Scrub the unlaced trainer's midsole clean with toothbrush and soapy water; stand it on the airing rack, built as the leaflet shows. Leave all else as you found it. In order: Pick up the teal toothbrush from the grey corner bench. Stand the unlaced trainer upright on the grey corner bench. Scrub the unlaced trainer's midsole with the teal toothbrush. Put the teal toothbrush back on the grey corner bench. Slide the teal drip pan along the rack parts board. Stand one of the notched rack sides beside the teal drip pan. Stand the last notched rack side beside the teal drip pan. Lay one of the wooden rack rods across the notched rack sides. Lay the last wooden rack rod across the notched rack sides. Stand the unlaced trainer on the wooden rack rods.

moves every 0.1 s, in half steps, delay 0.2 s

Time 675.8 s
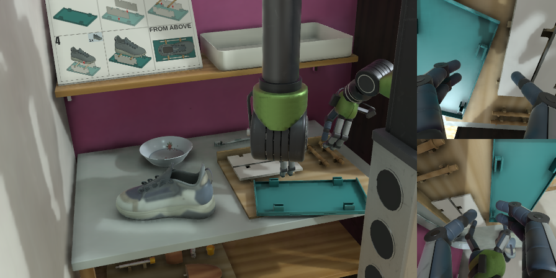C524 R575635537464593504506506400030t500476645i512523646m488523646e648580448 L541652539502600499477502597080t500549645i512452647m488452647e526582437

L490508517500500500500
hold
hold
hold
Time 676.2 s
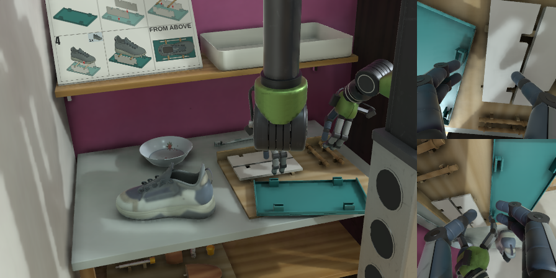C524 R575635537464593504506506400030t500476645i512523646m488523646e648580448 L537655546501600497476503597080t500549645i512452647m488452647e528582447

hold
R507508479499508496500 L504496488502502500500
R513518453499514492500 L510494475504504503500
R523528422504518486500 L516490456506508503500
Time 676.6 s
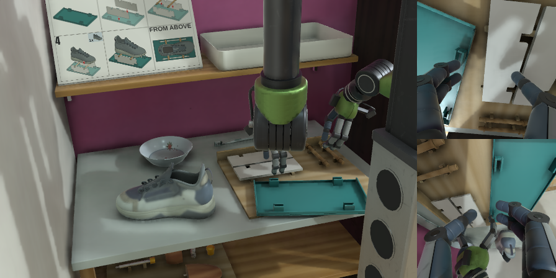C524 R575635537464593504506506400030t500476645i512523646m488523646e648580448 L537655546501600497477503597080t500549645i512452647m488452647e528582447

R528534401508518485500 L520486442506508501500
R534538390510514487500 L522488430504508501500
R536542386512510490500 L522490426502506498500
R536546390511504491500 L522494426502508500500
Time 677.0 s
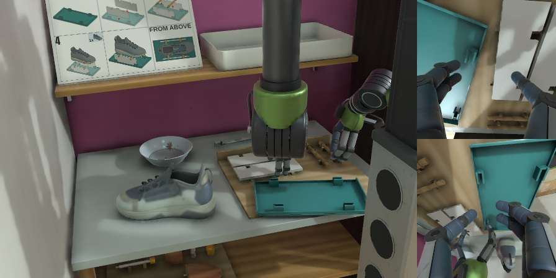C524 R579640524472595509496508400030t500476645i512523646m488523646e656577445 L540653540500600500480500598080t500549645i512452647m488452647e527582440

R535550394509502491500 L522500426502510500500
R532554403509504495500 L520506426504516501500
R530558415508504499500 L520514426506520501500
R523558439506504501500 L518518432506524501500
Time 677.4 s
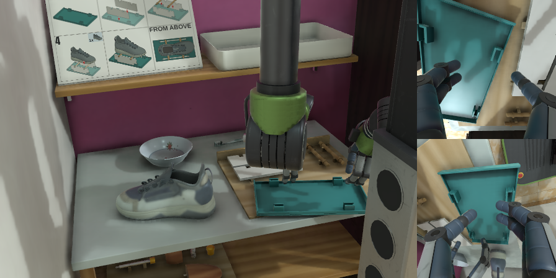C524 R585648506477596516494515401030t500476645i512523646m488523646e673573450 L544653527499600502485498599080t500549645i512452647m488452647e524582429

R515552462 L515520439506524499500
R509542481 L509522451506520499500
R503532490 L506524460504514499500
R501526496 L504528472
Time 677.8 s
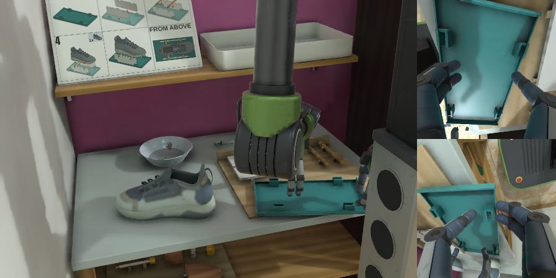C524 R589657497477595520492519402030t500476645i512523646m488523646e678571464 L547656517499600505498495600080t500549645i512452647m488452647e519580419

R500524498 L501528480
R500520500 L501524490
R500516502 L501518494
R501508506 L499512492
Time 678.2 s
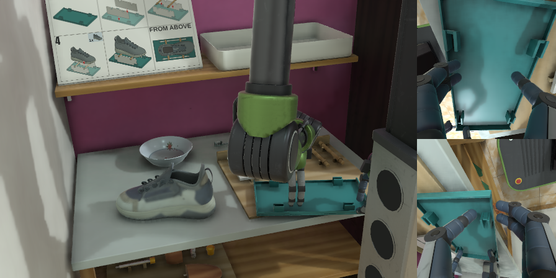C524 R589662496478595520492518402030t500476645i512523646m488523646e677572465 L547660512500600507503493600080t500549645i512452647m488452647e517578415

R501504510 L500506486
R502500512502496500500 L498500484500496500500
R504500515502492500500 L500498486500492500500
R508500517500486500500 L500500488500486500500
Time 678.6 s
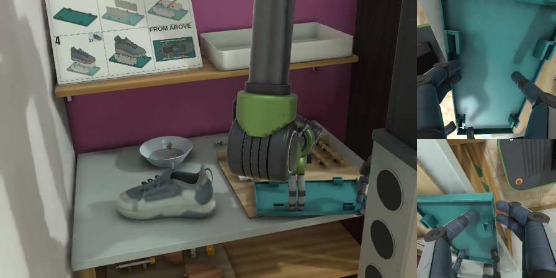C524 R590663497478595520492518402030t500476645i512523646m488523646e676572464 L547662511500600507503493600080t500549645i512452647m488452647e517578414

R509500521500482500500 L501500490500482500500
R511500526500478500500i500498500m500499500 L502502488500478500500
R508500527500476500500 L502502488500476500500
R508500527500476500500i500497500 L501502490500476500500i500497500
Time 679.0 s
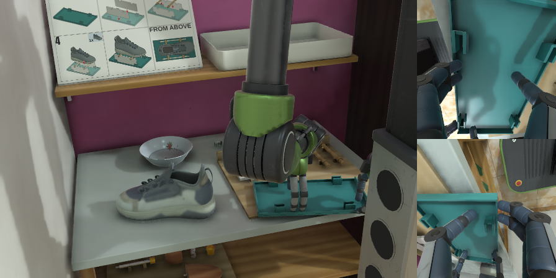C524 R590664500476595518500518402032t500476645i512525647m488524646e677572459 L547662509500600507495493600079t500549645i512454647m488453647e515578414

R507498525502478502500i500496500m500497500 L501500490500478500500i500496500
R505498523502482502500 L501500492500482500500m500497500
R503498519502486502500i500495499 L501500494500486500500i500495500
R500498514502490500500m500497500
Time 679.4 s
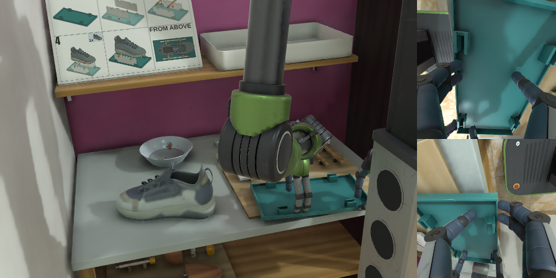C524 R592664504474595514513518402032t500476645i512525647m488524647e676571447 L548662507499600507482493598078t500549645i512455647m488453647e514578415

R501498510i500495499 Li500494500
R499496504i500495499 L500500498500498502500m500496500
R500494500 L500496502i500493499
R501486494i500495499 L499490504
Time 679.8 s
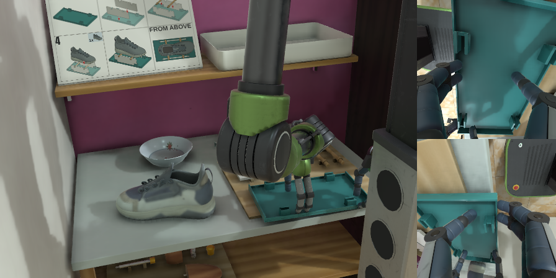C524 R592664506473595513518518403031t500476645i512524647m488523647e673570442 L548662507499600507477493597078t500549645i512454647m488453647e513578416

R501478492m500498499 L497480508i500493499
R501468490m500499499 L497470510
R499460494498502500500i500498499m500501500 L496462514i500501500m500501500
R495454505494508501500i500502500 L494462529500498498500i500504501m500502500
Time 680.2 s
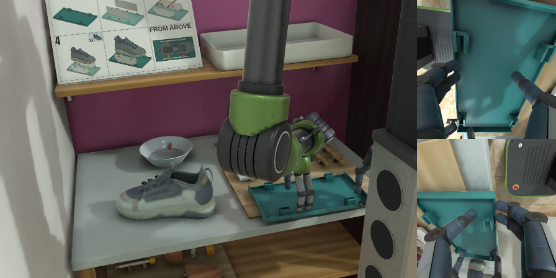C524 R592661506473595513518519403028t500476645i512521646m488521647e674570442 L548660508498600506476493597083t500549645i512448646m488450647e513578416

R488446525489516505500i500503500 L489468551498496498500
R479432546491518509500i500503501m500501500 L481472580496492499500
R471420563493516509500 L474474601492492499500
R460422581495510509500 L470478615490496501500
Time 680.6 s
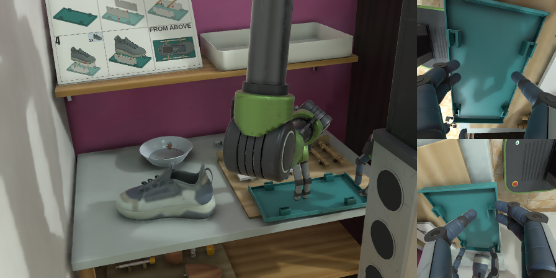C524 R591653507472595511512515402029t500476645i512522646m488522647e675569440 L546654514499600506475494597081t500549645i512451647m488451647e515579416

R452432594495508507500 L469486619490502501500
R445446603493504507500 L468500613490506501500
R443456605491502505500 L469512603494506499500
R449466592491500505500 L472520583496504497500
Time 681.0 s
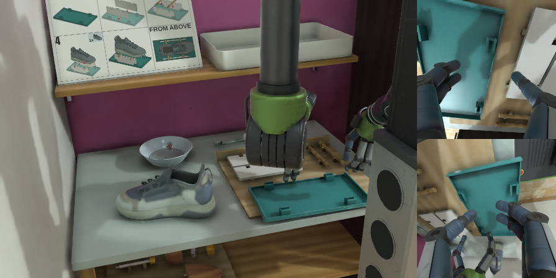C524 R585641520468594510505512401030t500476645i512523647m488523647e665572437 L542651532499600500473500596081t500549645i512452647m488451647e524582430

R457474575493498505500 L479522562
R474484545495498505500 L487516535500502498500
hold
hold
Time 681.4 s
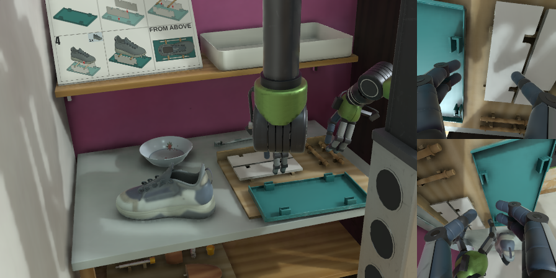C524 R576636535465594505505507400030t500476645i512523647m488523647e650579446 L537655546500600497476503597081t500549645i512452647m488452647e528582445

hold
hold
L500500500
L500504500500496500500
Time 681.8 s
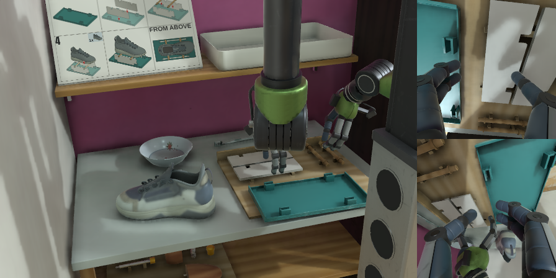C524 R575635537464593504505506400030t500476645i512523647m488523647e648580448 L537655547500600497476503597081t500549645i512452647m488452647e528582447

L502512500500492500500
L504520499500488500500
L506528499500484500500
L506526499500484500500
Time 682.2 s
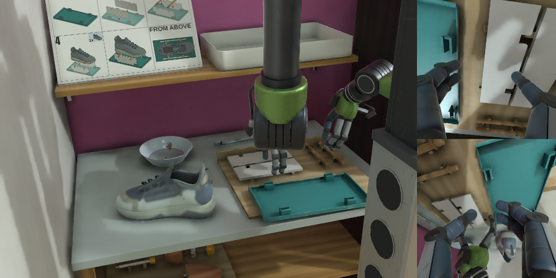C524 R575635537464593504505506400030t500476645i512523647m488523647e648580448 L537656547500600497474503596081t500549645i512452647m488452647e528582448

L507522495500486498500
L506514487
L508508475500496500500
L509506465
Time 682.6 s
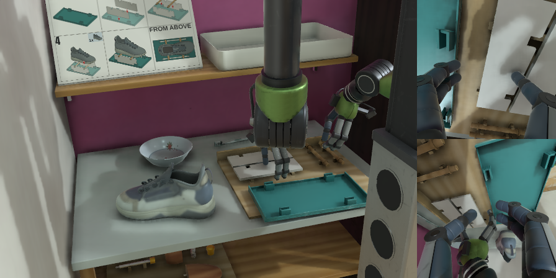C524 R575635537464593504505506400030t500476645i512523647m488523647e648580448 L538660547501600498466503594081t500549645i512452647m488452647e529582450

L508502461
L502496470t500497501
L490488486498504500500t500496501
L477486509498508500500
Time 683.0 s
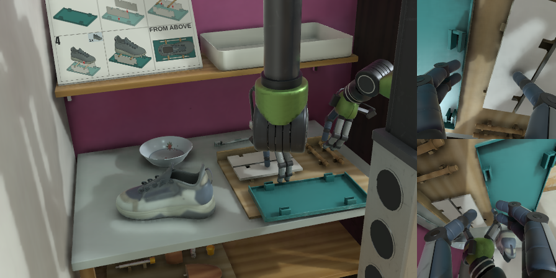C524 R575635537464593504505506400030t500476645i512523647m488523647e648580448 L539661543501600498464502593083t500552645i512452647m488452647e528582446

L460488525498514500500t500499500
L455494532500516500500t500501500
L455498530500516500500
L467500522502512500500i500503500
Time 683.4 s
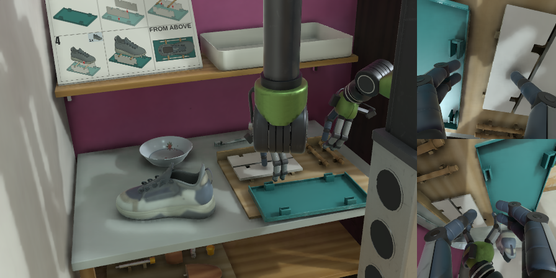C524 R575635537464593504505506400030t500476645i512523647m488523647e648580448 L535659544501600497469503595080t500548646i512450647m488452647e528582445

L481500509
L494498503500504500500
hold
R500498498
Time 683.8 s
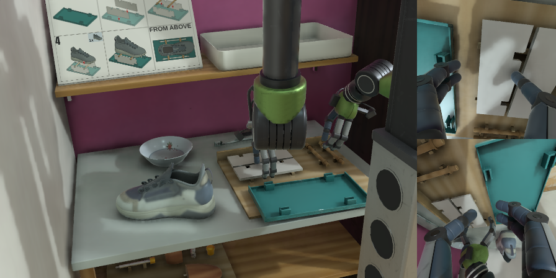C524 R575635537464593504505506400030t500476645i512523647m488523647e648580448 L530659547501600497475503597080t500549646i512452647m488452647e528582448

hold
hold
L506500499500496500500
L516498498498492500500
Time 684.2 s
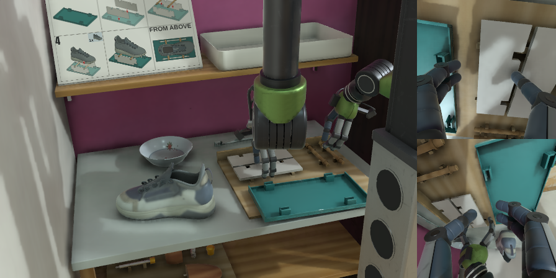C524 R575635537464593504505506400030t500476645i512523647m488523647e648580448 L530659547501600497476503597080t500549646i512452647m488452647e528582448

L526498500494488499500
L534498501492484497500
L536498501492482497500
L534500501492482499500
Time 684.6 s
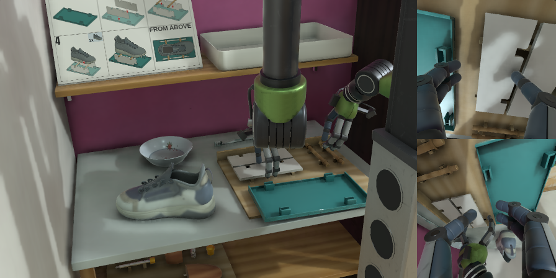C524 R575635537464593504505506400030t500476645i512523647m488523647e648580448 L532659548501600496473504596080t500549646i512452647m488452647e528582449

L526504500494488499500
L514510500
L505512497
L503512496
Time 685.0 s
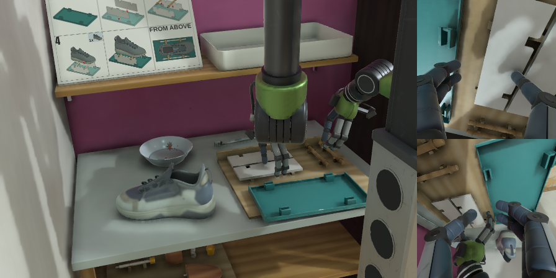C524 R575635537464593504505506400030t500476645i512523647m488523647e648580448 L538659548503600491463509593080t500549646i512452647m488452647e529581453

hold
L501510494t500501500
L501510490
L502510486
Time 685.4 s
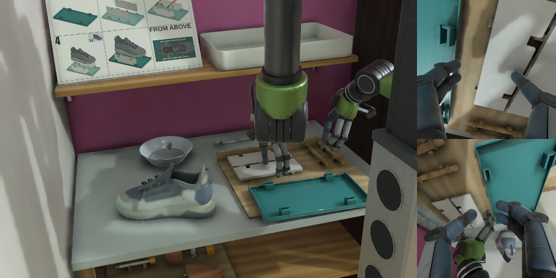C524 R575635537464593504505507400030t500476645i512523647m488523647e648579448 L538660548503600493462508592080t500549646i512452647m488452647e529581454

L503510480
L505508477t500499500
L506508473
L504508470t500495501
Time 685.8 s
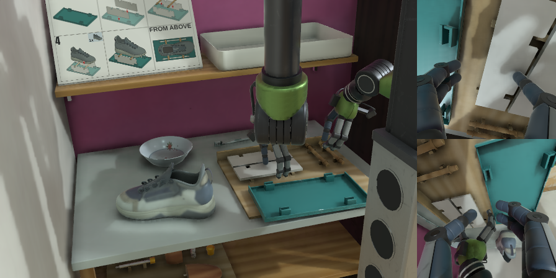C524 R575635537464593504505506400030t500476645i512523647m488523647e648580448 L539660547503600493463507592084t500553645i512452647m488452647e529582452

L504508472t500494501
L504508474t500493501
L503508478t500493501
L503508482t500493501
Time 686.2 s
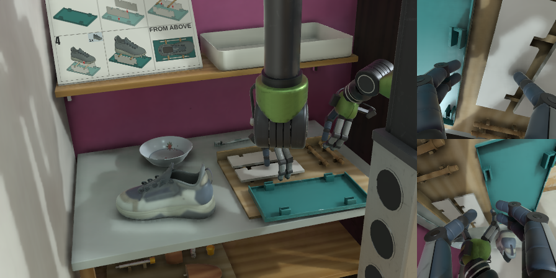C524 R575635537464593504505506400030t500476645i512523647m488523647e648580448 L540660544503600493463507593084t500553645i512452647m488452647e529582449

Lt500493501
Lt500493501
hold
Lt500493501
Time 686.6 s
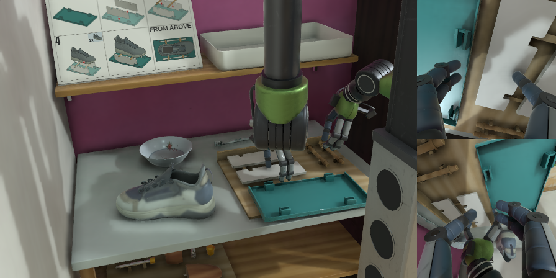C524 R575635537464593504505506400030t500476645i512523647m488523647e648580448 L540660542503600493463507593082t500551645i512452647m488452647e528582448

Lt500494500
hold
L499510492t500497500
hold
